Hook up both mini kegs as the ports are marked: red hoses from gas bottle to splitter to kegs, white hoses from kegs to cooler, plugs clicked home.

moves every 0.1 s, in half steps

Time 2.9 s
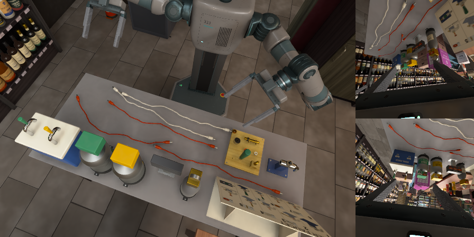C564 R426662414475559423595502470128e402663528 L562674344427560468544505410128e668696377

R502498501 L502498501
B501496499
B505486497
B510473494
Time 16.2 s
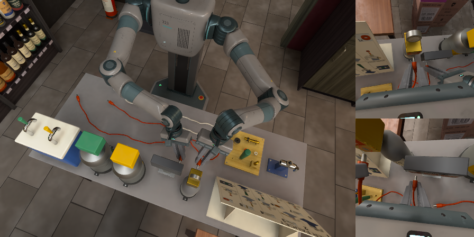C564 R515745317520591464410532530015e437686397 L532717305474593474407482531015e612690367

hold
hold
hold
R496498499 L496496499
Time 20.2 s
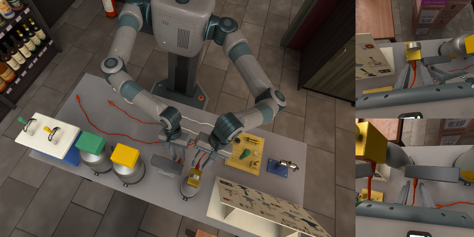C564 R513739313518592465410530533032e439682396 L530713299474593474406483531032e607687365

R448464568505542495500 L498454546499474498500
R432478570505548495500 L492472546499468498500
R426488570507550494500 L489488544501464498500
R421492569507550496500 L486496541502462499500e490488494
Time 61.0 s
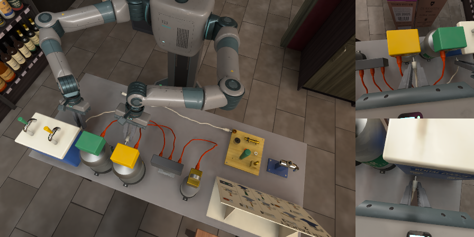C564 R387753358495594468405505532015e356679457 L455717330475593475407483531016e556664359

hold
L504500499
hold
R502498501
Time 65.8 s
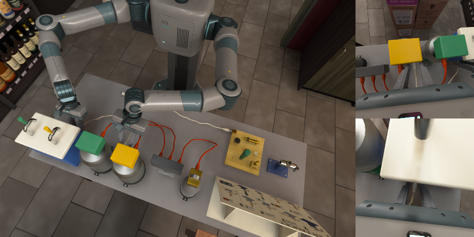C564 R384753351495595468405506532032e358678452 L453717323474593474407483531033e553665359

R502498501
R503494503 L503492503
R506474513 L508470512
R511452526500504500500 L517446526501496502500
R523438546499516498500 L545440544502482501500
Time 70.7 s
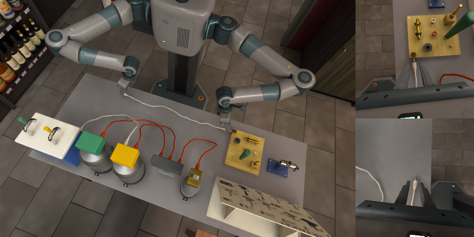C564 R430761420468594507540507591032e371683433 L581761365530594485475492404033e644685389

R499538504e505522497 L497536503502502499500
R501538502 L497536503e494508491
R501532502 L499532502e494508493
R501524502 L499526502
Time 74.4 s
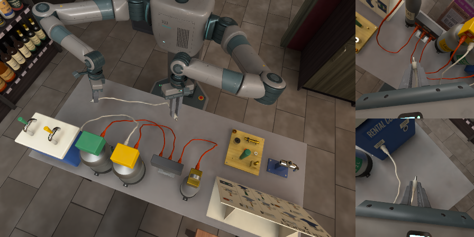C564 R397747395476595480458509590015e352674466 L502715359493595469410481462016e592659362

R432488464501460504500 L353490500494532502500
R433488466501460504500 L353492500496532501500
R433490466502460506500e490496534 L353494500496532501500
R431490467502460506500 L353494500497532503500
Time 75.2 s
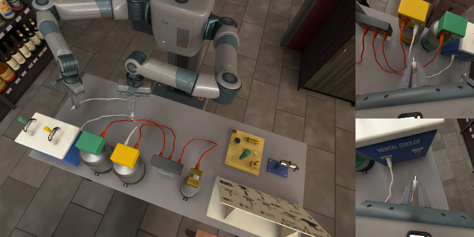C564 R374745383481595474423503564015e349673477 L454713358483594470402480495016e551658360

R433496468502460508500 L354494498494532502500
R437504465502460508500 L356494495495532503500
R442514460502462508500 L358498487497532503500
R450532453502462506500 L372510464497536503500
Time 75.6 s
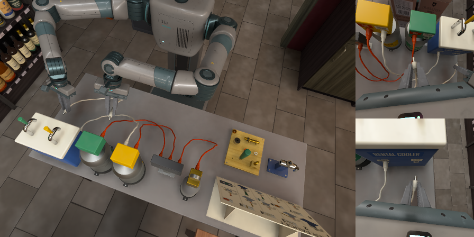C564 R364746377484595471411499545015e349675478 L430713357477593472403480513016e532659365

R461542448502464506500 L392522438495540505500
R471540448501474504500 L425524421495532505500
R480526449501484502500 L454520421497522505500
R489510466 L479510444
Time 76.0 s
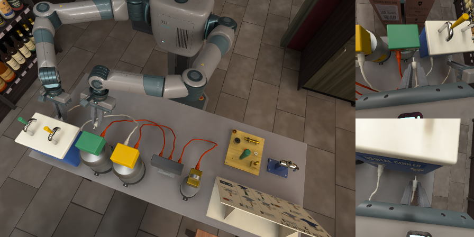C564 R358753369487595470405497532015e350677473 L417717345471593476407479530016e522664368

R495502483 L494504469
Re503498489 L499500490498502501500
hold
hold
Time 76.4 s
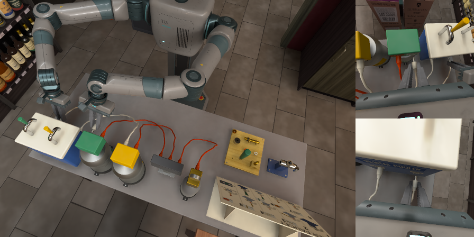C564 R358753367487595470405497532015e350677471 L416717343471592476407479531016e521665368

L504498499
hold
R502496499
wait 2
L507496502
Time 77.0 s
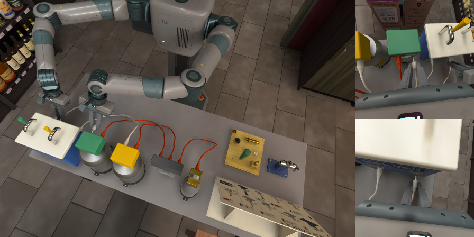C564 R358753367487595470405497532015e350677471 L417718343471592476407479531016e521665368

hold
L507496502
hold
hold
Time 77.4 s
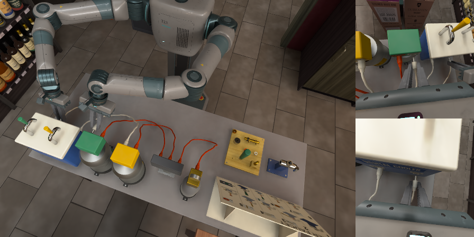C564 R358753367487595470405497532015e350677470 L417717343471592476407479531016e521665368

R501496498 L503498495
R502496493 L501500489
R501496487 L500500484
R498496484 L497498482
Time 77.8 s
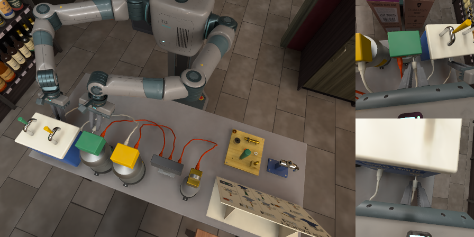C564 R358753366487595470405497532015e351677470 L417718341471593476407479531016e521665368

R497496480 L497498480
R494496479 L494496479
R493498473497500503500 L495498472496498501500
R491498465495500503500 L493498465494498502500
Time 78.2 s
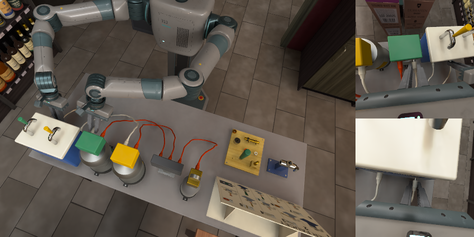C564 R357753363487595470405497532015e352677467 L416717338471593476407479532016e519666369

R487498458491500505500 L490498457491498505500
R486498454489500505500 L487498454491498505500
R486498456 L488498456489498505500
hold
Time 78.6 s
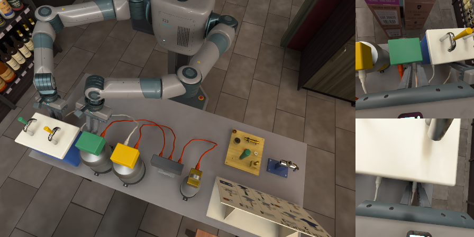C564 R356752360486594469405497532015e353678464 L415717336471592475408479532016e517667370

R490500470
hold
hold
R498498492496500501500 L500498492497500503500
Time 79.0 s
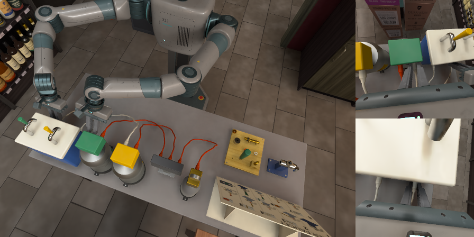C564 R356752360487594469405497532015e353678463 L415717336471592475407480532016e516667370

R505498511500500500500 L505498511502500499500
R506498513 L508498512
R505498509 L506498509
hold
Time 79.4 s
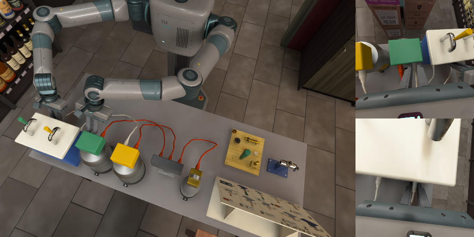C564 R356752360486594469405497532015e352677465 L415717336471592475407479532016e518666369

L507498504500500500500
hold
hold
hold
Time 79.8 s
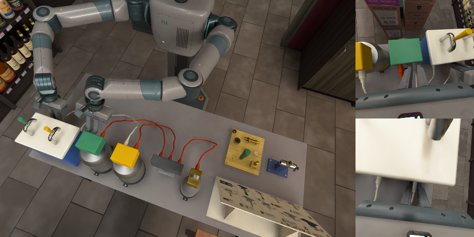C564 R356752360486594469405497532015e352677466 L415717336470592475408479532016e519666369

hold
R503496503500500500500 L503496505500500500500 B500500500
hold
hold
hold
L503496503
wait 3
R502496501
hold
hold
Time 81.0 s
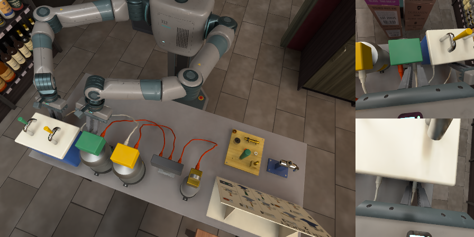C564 R356752360487594469405497532015e352677466 L415717336471592475408479532016e518666369

hold
R502496501500500500517 L503498503500500500517
hold
hold
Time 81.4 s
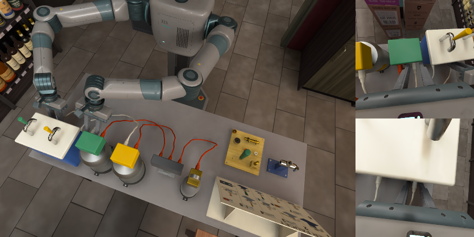C564 R356752361487594469405497532032e352677466 L415717336471592475408479532033e518666369

R502498501
R503496503 L504496501
R505476511501500502500 L506478509
R510450522 L512456520
R518426545 L523442546
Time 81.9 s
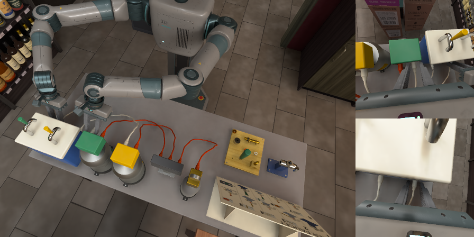C564 R356748362486594469405497532032e352676467 L415714337471592475407479532033e519664369

R527412567 L534440574
R534408588 L545450598
R539408597 L553460610
R542410601 L556470615
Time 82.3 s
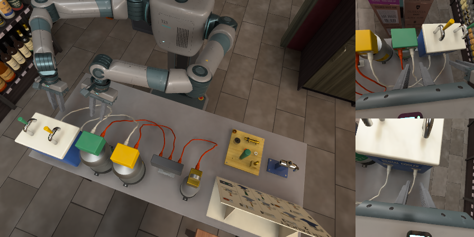C564 R360736374486594468405496532032e349672477 L421707350470592474408479532033e525658367

R542414601 L556474613
R537426590e492478564 L549478599
R530440573 L540482580
R521460548 L527488553
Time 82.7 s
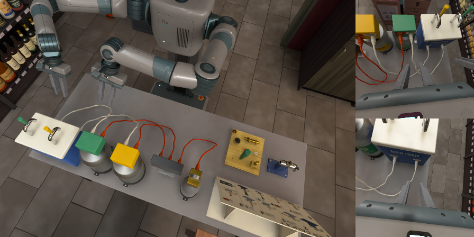C564 R366723389486594468405496532032e347669489 L429703368470592474408479532033e531653366

R513478525 L516494529
L508498512
hold
hold
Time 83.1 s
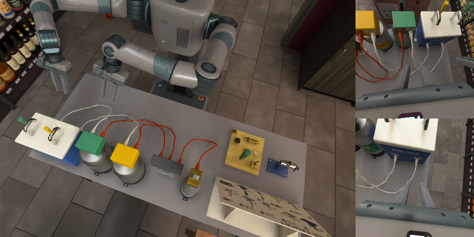C564 R367721391486594469405496532032e347668491 L430702370471592475407479532033e531653366

hold
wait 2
R504496501
R506496500
hold
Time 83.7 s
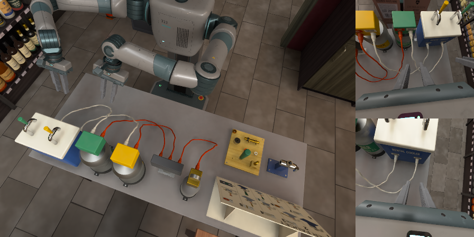C564 R368721391486594469405496532032e347668491 L430702370471592475407479532033e531653366

hold
hold
hold
hold
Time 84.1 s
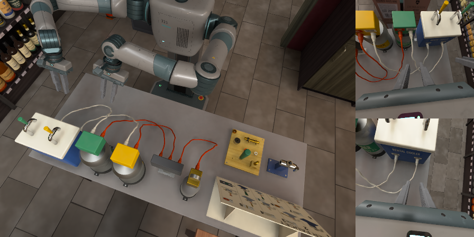C564 R368721391486594469405496532032e347668491 L430702370471592475407479532033e531653366

hold
hold
hold
hold
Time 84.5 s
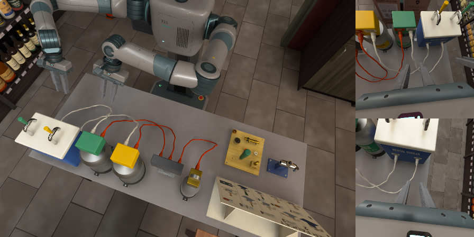C564 R368721391486594469405496532032e347668491 L430702370471592475407479532033e531653366

done
